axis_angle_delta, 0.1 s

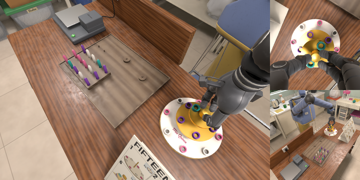R 612 165 178, -1 1 -100, -80 -60 0, 16, tips 0 -20 176, 15 20 177, -15 18 177. Camera 898 178 594, -26 -43 -86, -85 52 0

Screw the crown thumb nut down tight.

position: 0.0 -0.3 -0.2; rotation: -0.03 0.00 -1.00 25.6; gripper: 0.1; thumb: 0.0 0.5 -0.2; index: 0.0 -0.2 -0.1; middle: 0.0 -0.1 0.0
